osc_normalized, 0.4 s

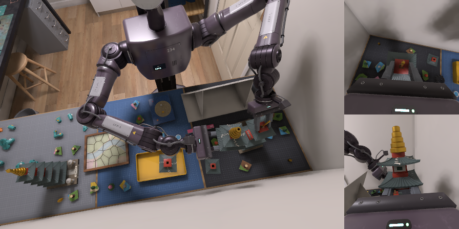R 592 128 320, 16 99 0, 99 -16 0, 35. L 559 311 222, 58 1 -81, 2 -100 0, 39. Base. Camera 687 -58 897, -39 3 -92, 26 96 -8

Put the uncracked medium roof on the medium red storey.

[0.000, 0.000, 0.000, 0.000, 0.000, 0.000, 1.00, 0.000, 0.001, -0.293, 0.000, 0.000, 0.000, 1.00, 0.000, 0.000, 0.000]
